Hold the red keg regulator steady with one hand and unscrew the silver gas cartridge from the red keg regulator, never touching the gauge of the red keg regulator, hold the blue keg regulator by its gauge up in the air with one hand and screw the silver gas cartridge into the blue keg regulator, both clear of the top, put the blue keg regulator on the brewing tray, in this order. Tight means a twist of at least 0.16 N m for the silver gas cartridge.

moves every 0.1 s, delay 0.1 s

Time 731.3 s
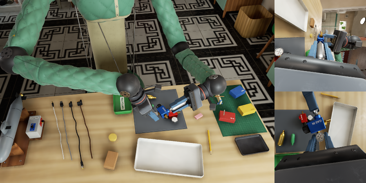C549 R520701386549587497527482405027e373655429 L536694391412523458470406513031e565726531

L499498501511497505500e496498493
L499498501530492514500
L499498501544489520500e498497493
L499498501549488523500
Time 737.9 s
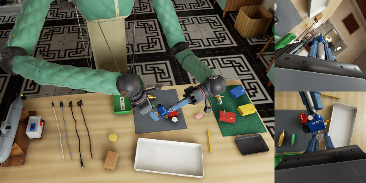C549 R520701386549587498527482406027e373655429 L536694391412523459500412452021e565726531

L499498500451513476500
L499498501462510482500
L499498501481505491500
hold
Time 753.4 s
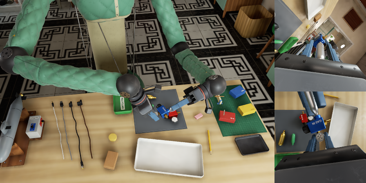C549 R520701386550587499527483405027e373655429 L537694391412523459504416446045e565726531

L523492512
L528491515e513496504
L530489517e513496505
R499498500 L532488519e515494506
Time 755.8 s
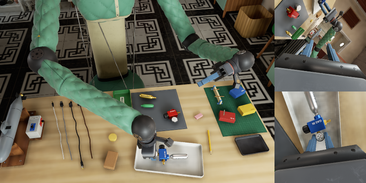C549 R518728355521598499491501400027e403655428 L567681414412523459504416446045e583723546

R499507501
R499506501
hold
R498501501
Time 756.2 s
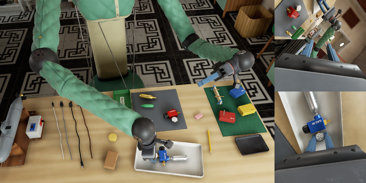C549 R518730355522597498491500400027e403657428 L567681414412523459504416446045e583723546

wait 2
R499498501500500500500
hold
L499498501
hold
R499497502
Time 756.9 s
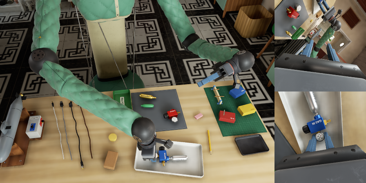C549 R518730354522597498491500400027e403657428 L568681414412523459504416446045e583723546

hold
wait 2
R498498501500500499516
hold
hold
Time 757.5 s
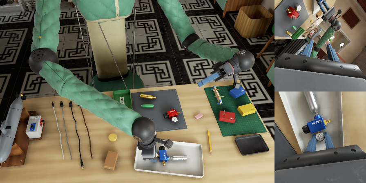C549 R518730355522597498491500400027e402657428 L568681414412523459504416446045e583723546

hold
R499496501
R498488500500500501500
R496478500
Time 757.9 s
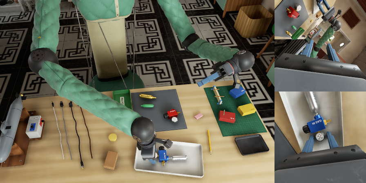C549 R518729355522597499491501400043e402656428 L568681414412523459504416446045e583723546

R495468501500500501500
R495462501
R495457501
R495457501
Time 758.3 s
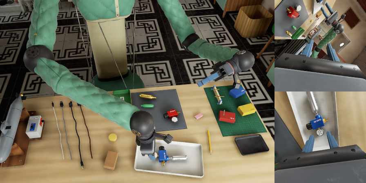C549 R517716355521598498491500400043e398649426 L567681414412523459504416446045e583723546

R495461501
R496468501
R497481501
hold
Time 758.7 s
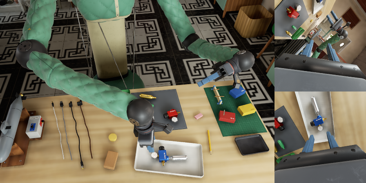C549 R515701355521598498491500400043e396643424 L568681414412523459504416446045e583723546

hold
hold
hold
hold
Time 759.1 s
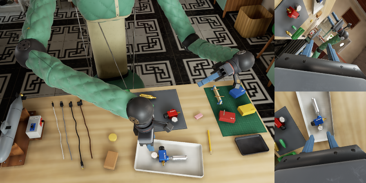C549 R515701355521598499491500400043e396643424 L568681414412523459504416445045e583723546

hold
hold
hold
hold
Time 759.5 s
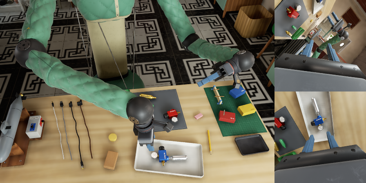C549 R515701355521598499491500400043e396643424 L567681414412523459504416446045e583723546

hold
hold
hold
hold
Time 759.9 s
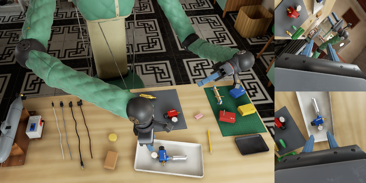C549 R515701355521598499491500400043e396643424 L568681414412523459504416446045e583723546

done
